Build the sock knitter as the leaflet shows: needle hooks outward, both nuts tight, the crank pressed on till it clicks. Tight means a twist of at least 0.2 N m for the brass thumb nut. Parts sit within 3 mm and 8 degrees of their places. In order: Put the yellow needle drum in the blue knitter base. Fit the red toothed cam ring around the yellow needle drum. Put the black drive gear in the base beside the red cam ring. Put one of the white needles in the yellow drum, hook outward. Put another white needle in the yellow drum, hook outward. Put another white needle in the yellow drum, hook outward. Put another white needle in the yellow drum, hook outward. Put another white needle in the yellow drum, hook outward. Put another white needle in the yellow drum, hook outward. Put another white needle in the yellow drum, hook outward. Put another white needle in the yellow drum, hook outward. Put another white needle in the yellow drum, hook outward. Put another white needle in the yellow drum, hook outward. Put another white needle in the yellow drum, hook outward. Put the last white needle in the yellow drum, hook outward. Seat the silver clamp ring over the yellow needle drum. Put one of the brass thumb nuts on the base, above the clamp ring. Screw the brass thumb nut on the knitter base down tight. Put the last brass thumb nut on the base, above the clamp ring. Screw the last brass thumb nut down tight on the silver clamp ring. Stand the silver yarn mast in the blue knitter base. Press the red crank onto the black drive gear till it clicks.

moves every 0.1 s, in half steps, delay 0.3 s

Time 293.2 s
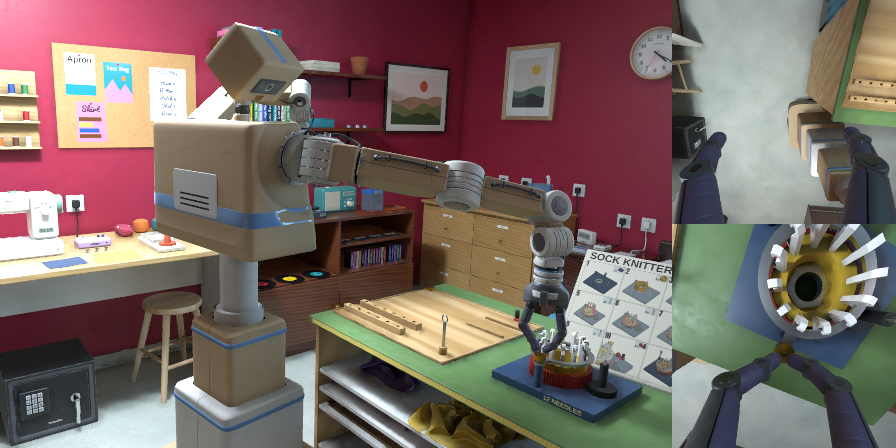C511 R618620535500600500590500457005t500489646i500511647e567532536 L472554719500600500571500430126t500575646i500426647e422481697

R494496501500380500500e501484497
R494496501500384500500
R493496499500384500500
R496496500500384500500e500504509
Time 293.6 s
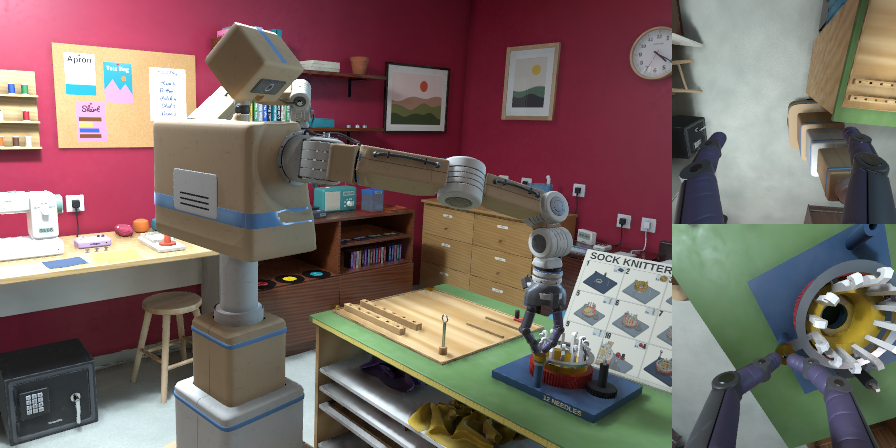C511 R618621535500600500592500540005t500489646i500511647e567529531 L472554719500600500571500430126t500575646i500426647e422481697

R496496500500382500500
R496496500500380500500e501506511
R496496500500382500500
R496496500499382498500e501506506
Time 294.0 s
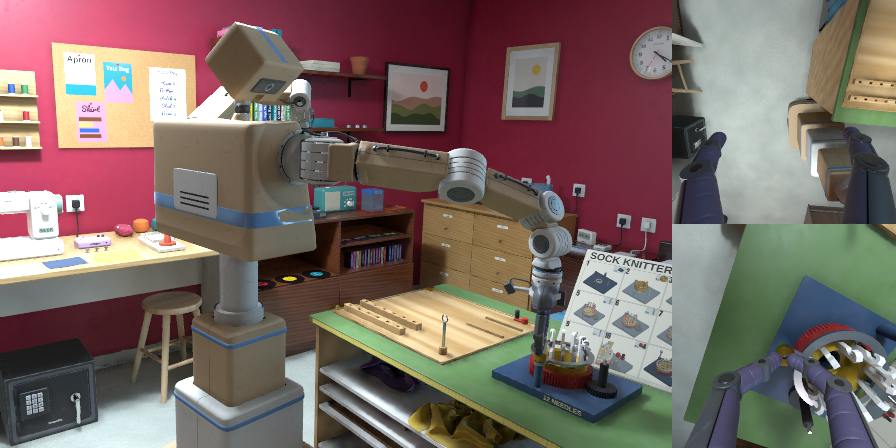C511 R618621535500600500527500596005t500489646i500511647e567527531 L472554719500600500571500430126t500575646i500426647e422481697

R496496500499382498500
R493496499500382500500e502506508
R494496501500380500500
R496496500500382500500e499504512
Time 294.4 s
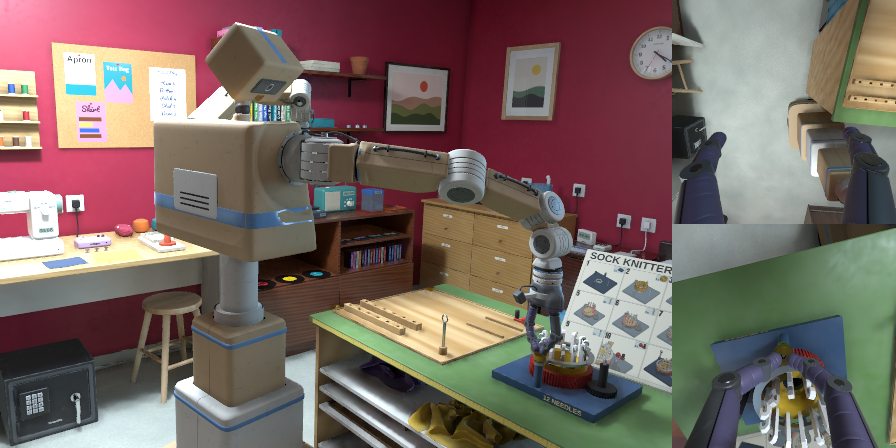C511 R618621535500600500442500581005t500489646i500511647e567527530 L472554719500600500571500430126t500575646i500426647e422481697

R496496500499382498500e502506508
R496496500499382498500
R496496500500382500500e501504511
R496496500500384500500e501508511
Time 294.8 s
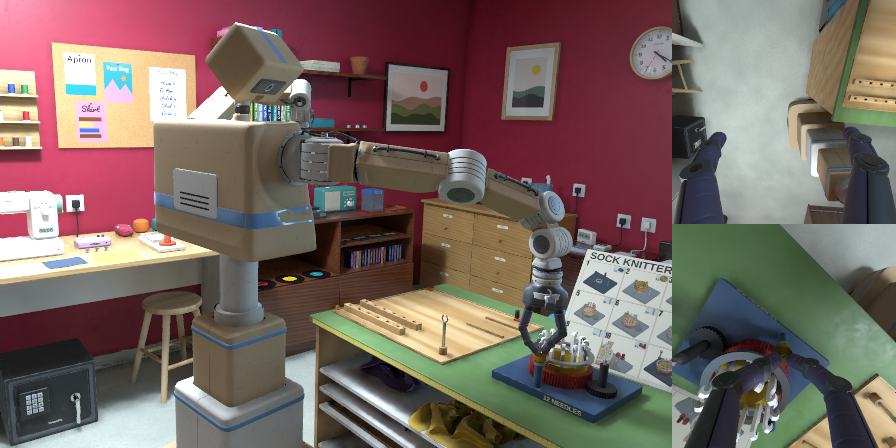C511 R618621535500600500400500504005t500489646i500511647e567528531 L472554719500600500571500430126t500575646i500426647e422481697

R494496501499384498500
R496496500499390498500e503502505
R496502500500432500500
R495508498500482500500
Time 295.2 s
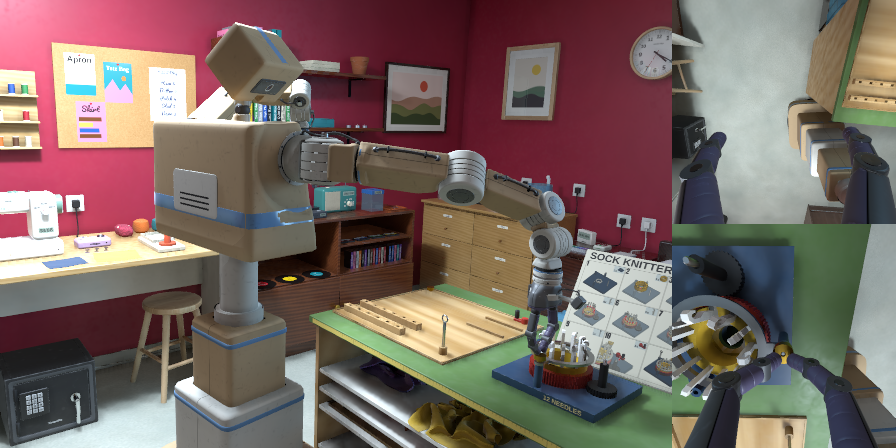C511 R618621535500600500434500425005t500489646i500511647e567527530 L472554719500600500571500430126t500575646i500426647e422481697

R496504500500544500500
R496502500500596500500
R496502500500618500500
R495502498500622500500i500499500
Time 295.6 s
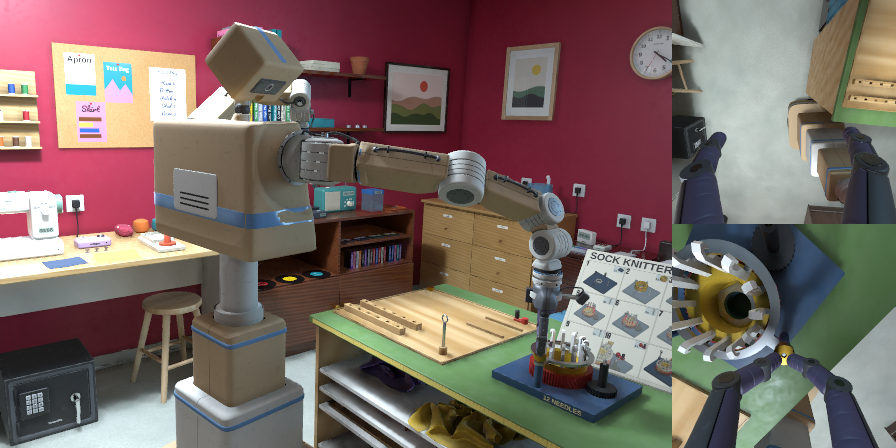C511 R618621535500600500464500407004t500489646i500511647e567529532 L471554719500600500571500430126t500575646i500426647e422481697

R495502498500622500500
R495502498500620500500
R492502497500622500500t500499500e499514516
R492502497500620500500e500506504
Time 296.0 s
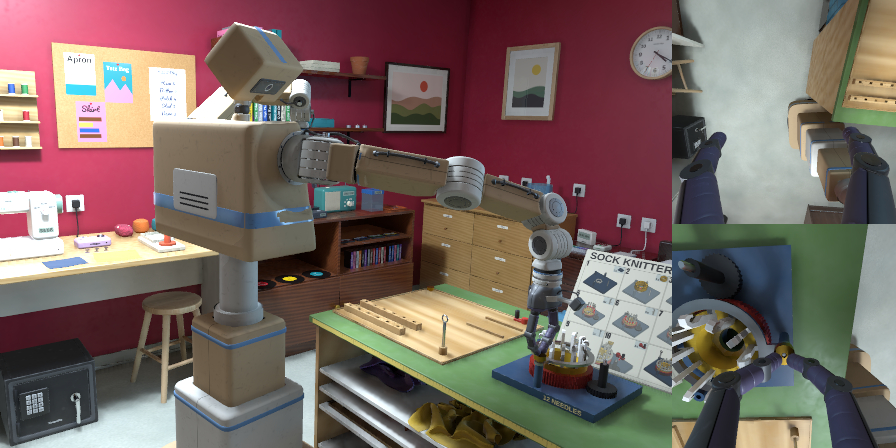C511 R618622535500600500406500465004t500490646i500510646e567532534 L472554719500600500571500430126t500575646i500426647e422481696

R492502497501622502500e500502504
R492502497501620502500e499504507
R493502499500622500500e503504505
R493502499500622500500t500499501i500501501e499506507
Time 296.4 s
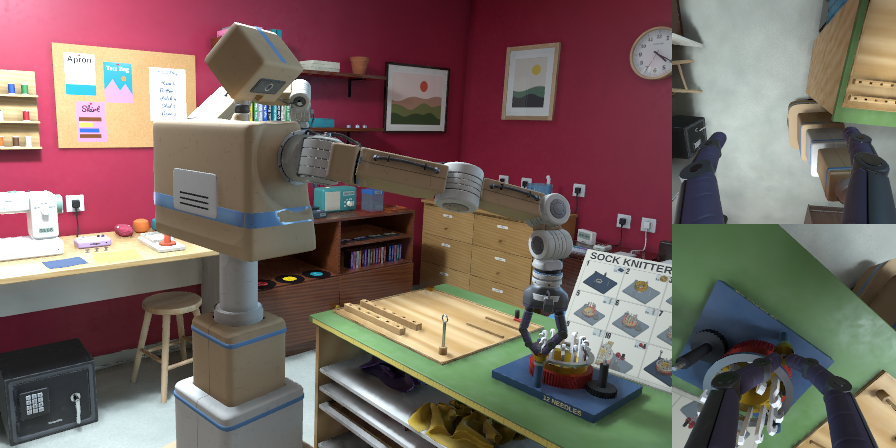C511 R618622535501600500414501551003t500489646i500509646e567533535 L472554719500600500571500430126t500575646i500426647e422481697

R490502498501620502500e500506509
R491502500501620502500e501504506
R491502500500620500500e502506504
R491502500500624500500i500502501e499506507
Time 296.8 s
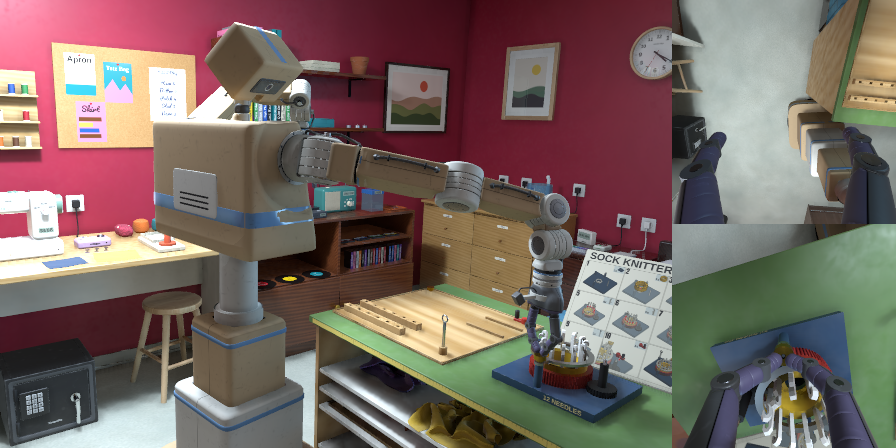C511 R619622535501600500476500597003t500490645i500509646e567533536 L472554719500600500571500430126t500575646i500426647e422481697

R493502499501620502500t500498501e501502511
R493502499501620502500
R493502499500620500500e501506506
R493502499500622500500t500497502i500502501e500500496
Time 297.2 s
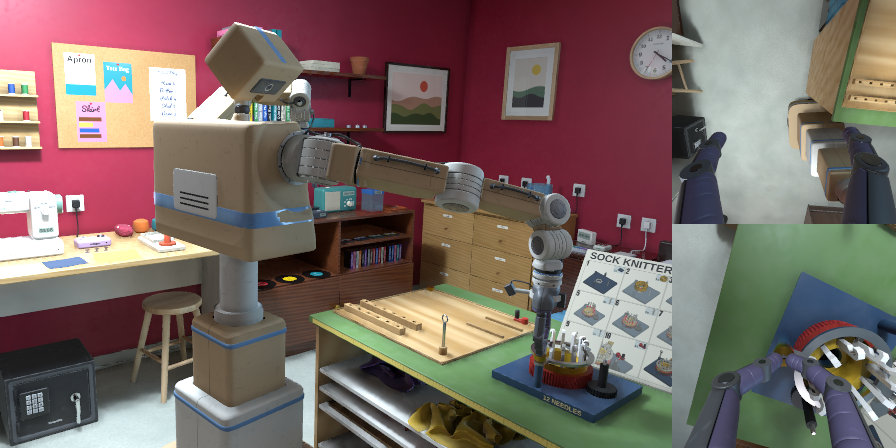C511 R618622535500600500570500572002t500490646i500509646e567533536 L472554719500600500571500430126t500575646i500426647e422481697

R493502499500622500500e497502499
R493500499500614500500
R493494499500572500500i500502501e498500501
R494486501t500496501
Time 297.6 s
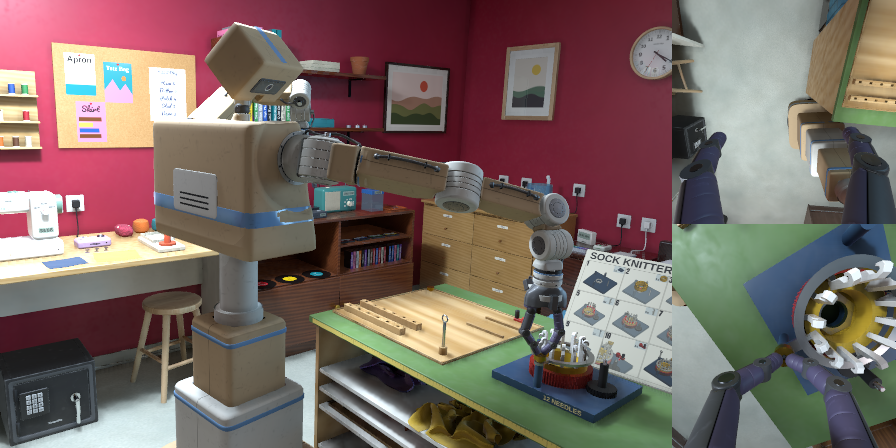C511 R618622535500600500600500491003t500491646i500510646e567533536 L472554719500600500571500430126t500575646i500426647e422481696

R493486499i500501500
Rt500501499i500499499
Rt500502499
Ri500499500
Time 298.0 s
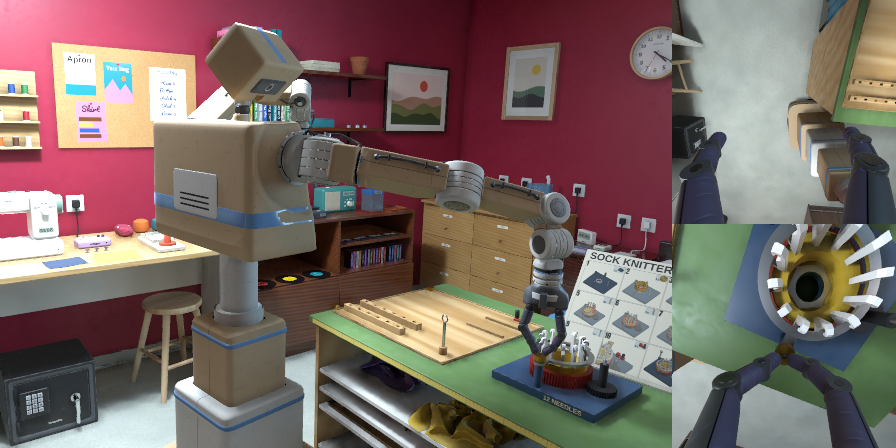C511 R618621535500600500587500450007t500487647i500511647e567532535 L472554719500600500571500430126t500575646i500426647e422481697

R494496501500492500500
R494498501499452498500
R496498500501408497500
R493498499500386500500
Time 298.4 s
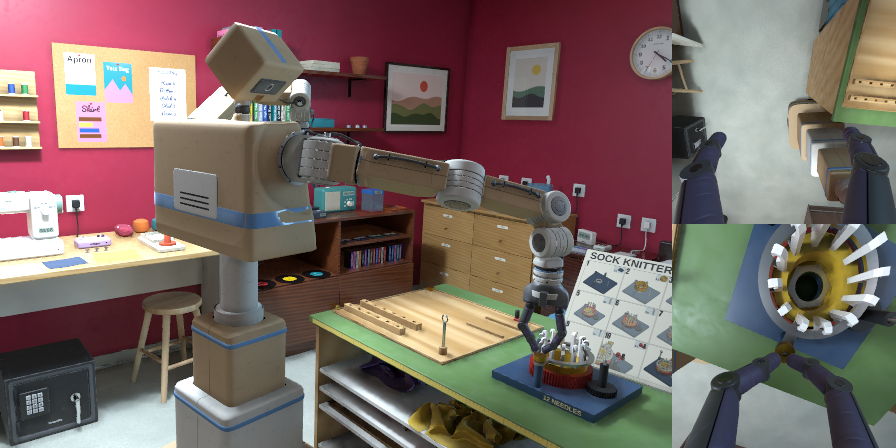C511 R618620535500600500587500451005t500489646i500510647e567532535 L472554719500600500571500430126t500575646i500426647e422481697

R493496499500382500500
R494496501500384500500
R494496501500382500500
R494496501499380498500
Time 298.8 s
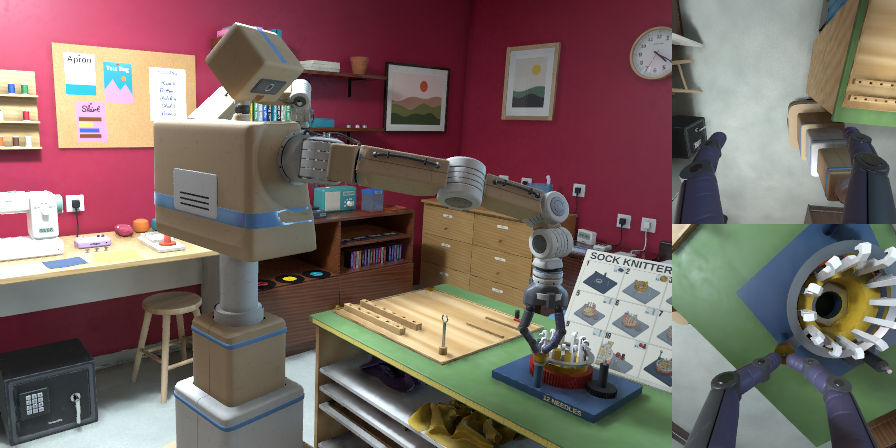C511 R618621535500600500598500518005t500489646i500510647e567530532 L472554719500600500571500430126t500575646i500426647e422481697

R496496500499382498500e502498504
R496496500500382500500
R496496500500384500500e502508513
R496496500499382498500
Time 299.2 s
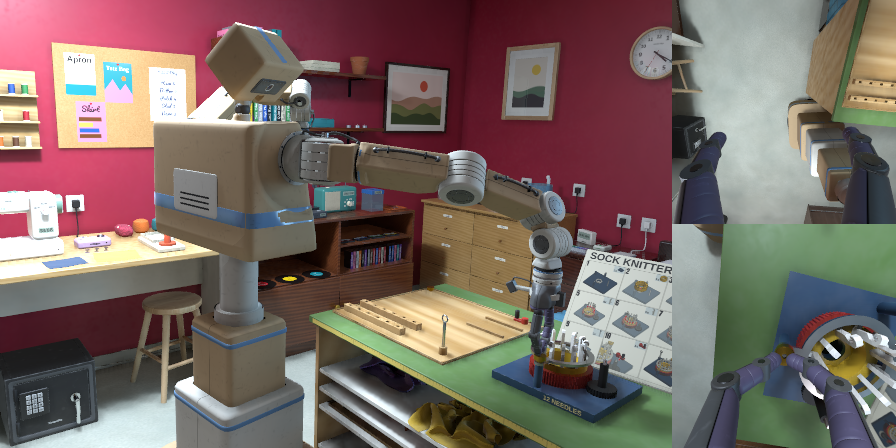C511 R618621535500600500547500588005t500489646i500510647e567528530 L472554719500600500571500430126t500575646i500426647e422481697

R495498498499380498500e503504505
R494496501500380500500
R494496501500382500500e502508513
R496496500499382498500
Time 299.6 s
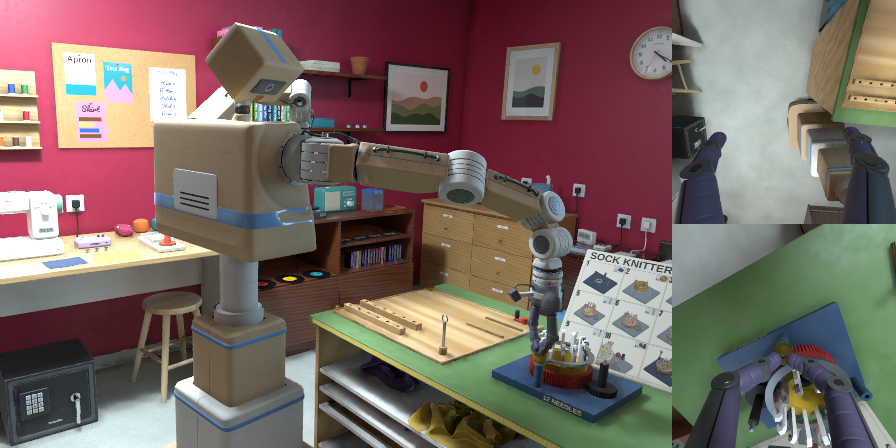C511 R618621535501600500461500592005t500489646i500510647e567528530 L472554719500600500571500430126t500575646i500426647e422481697

R496498500499392498500e502506508
R496502500499432498500
R493508499500484500500
R496504500500546500500
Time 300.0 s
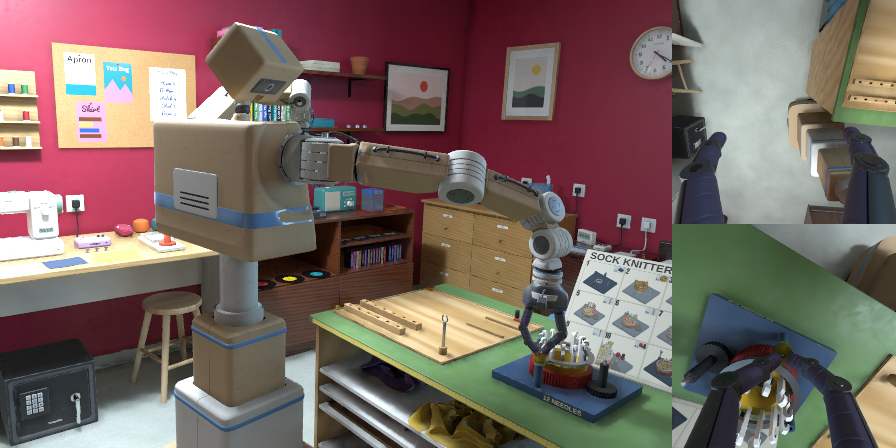C511 R618621535500600501404500527005t500489646i500510647e567528531 L472554719500600500571500430126t500575646i500426647e422481697

R496504500500596500500
R496502500500616500500t500501500
R495502498501622502500
R495502498501622502500
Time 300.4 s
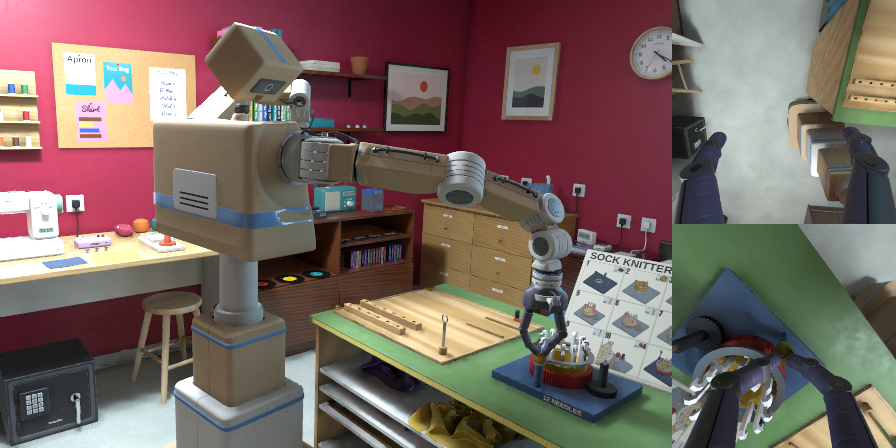C511 R618622535501600500405501532005t500489646i500510646e567530532 L471554719500600500571500430126t500575646i500426647e422481697

R493502499501622502500e501516524
R491504500500622500500e500510509
R491504500500624500500e499508507
R491502500501622502500e500506509
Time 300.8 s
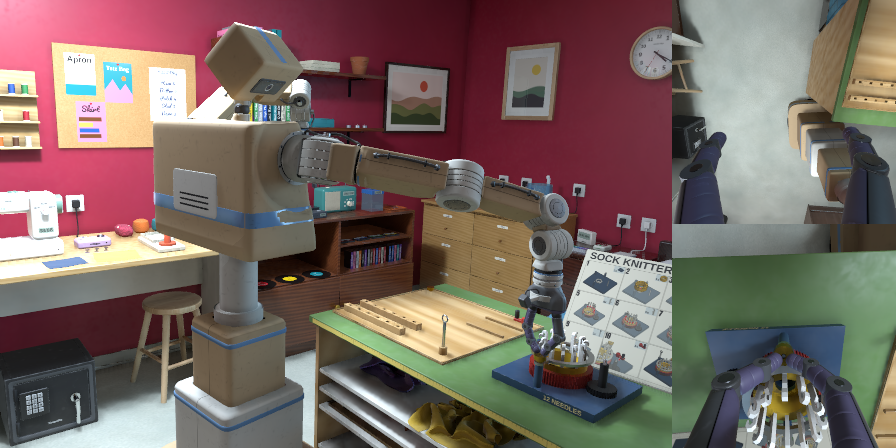C511 R619622535500600500465500594003t500490646i500510646e567533536 L472554719500600500571500430126t500575646i500426647e422481696

R491502500501622502500e497506508
R493502499500622500500t500499501e499506507
R493502499500620500500e496506506
R493502499502622499500t500498501i500501501e497508504
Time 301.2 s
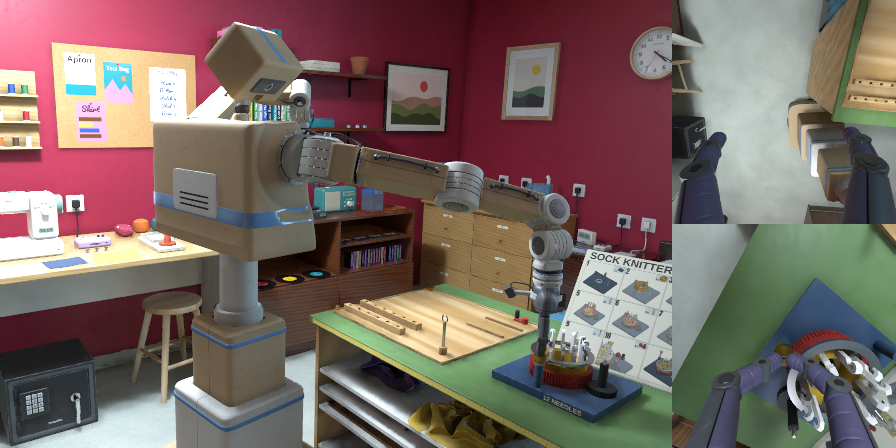C511 R618622535500600500552500585003t500491646i500510646e567534536 L472554719500600500571500430126t500575646i500426647e422481696

R493502499502622499500e501508506
R494504501501620502500t500497501e498502505
R494502501501614502500i500502501
R494494501500570500500
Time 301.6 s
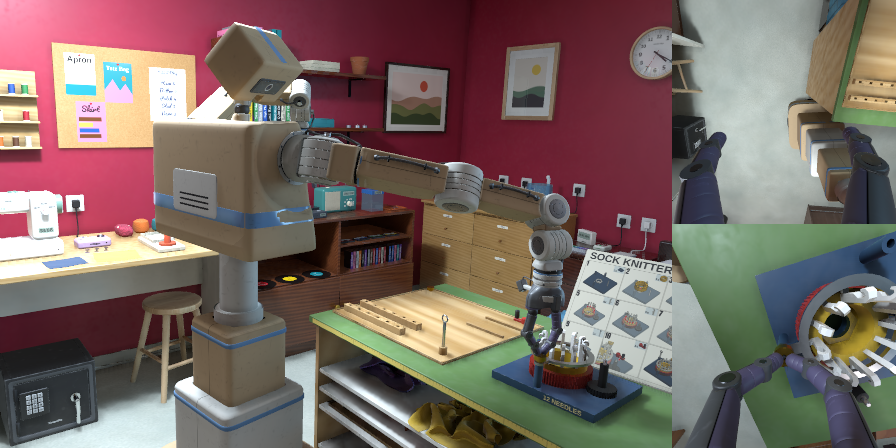C511 R618622535501600500599499513002t500491646i500509646e567534536 L472554719500600500571500430126t500575646i500426647e422481697

R493486499t500497502
R493486499500506500500t500498501
Rt500501500i500500499
hold
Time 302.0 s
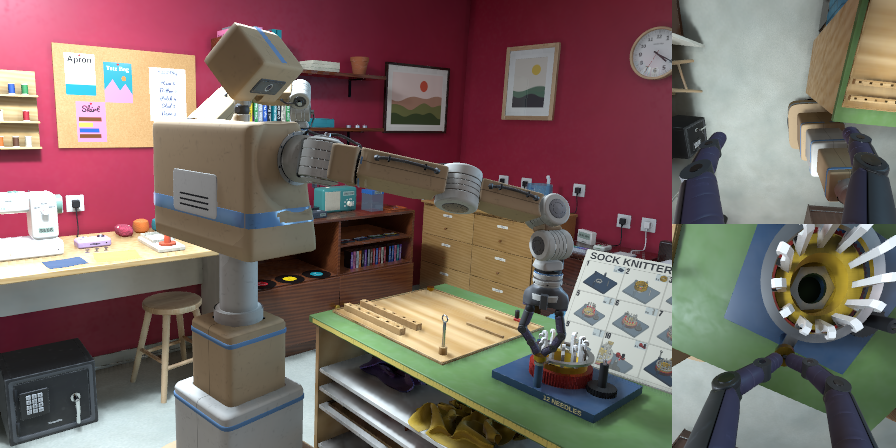C511 R618622535500600500587500451005t500489646i500510647e567534536 L472554719500600500571500430126t500575646i500426647e422481696

hold
R494496501499452498500t500495499i500505500
R494496501499402498500t500486499i500514500
R493498499500386500500
